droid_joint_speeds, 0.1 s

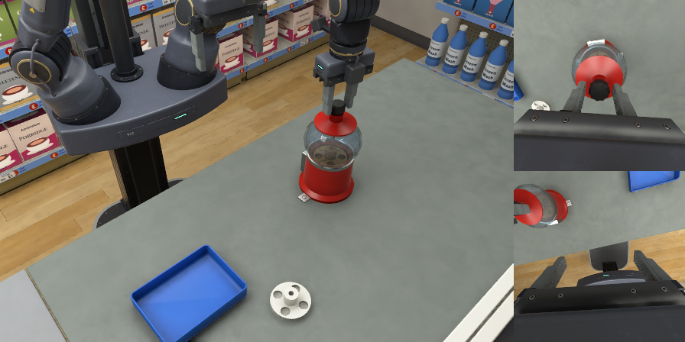R joints -56 42 -24 59 0 93 36, 439 75 1174, 0 0 -100, 0 -100 0, 110. L joints 13 31 19 78 -31 76 -173, 527 277 1036, 0 0 -100, 9 100 0, 43. Torso joints 528. Base. Camera 1087 -282 1590, -61 39 -70, 54 84 0

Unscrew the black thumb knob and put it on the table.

[0.00, 0.00, 0.00, 0.00, 0.00, 0.00, 0.00, 0.00, 0.00, 0.00, 0.00, 0.00, 0.00, 0.00, 0.00, 0.82, 0.000, 0.000, 0.000, 0.00]
